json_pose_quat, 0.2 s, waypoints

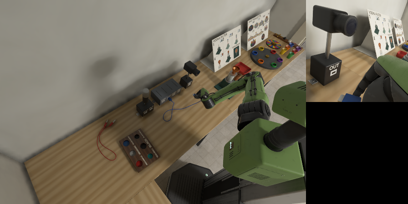R 263 -526 98, 34 -27 -90, -22 -95 20, 7, tips 15 32 125, 16 63 127, 6 45 62, -10 43 56. Base. Camera 418 345 1130, 11 -56 -82, -96 -29 6
{"arm": {"position": [0.263, -0.526, 0.098], "rotation": [0.122, 0.971, -0.088, 0.186], "gripper": 0.007, "thumb": [0.015, 0.032, 0.125], "index": [0.016, 0.063, 0.127], "middle": [0.006, 0.045, 0.062], "ring": [-0.010, 0.043, 0.056]}, "base": [0.000, 0.000, 0.000]}

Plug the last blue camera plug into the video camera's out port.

{"arm": {"position": [0.264, -0.526, 0.098], "gripper": 0.000, "thumb": [0.017, 0.043, 0.122], "index": [0.017, 0.052, 0.123], "ring": [-0.010, 0.042, 0.056]}, "base": [0.000, 0.000, -0.040]}
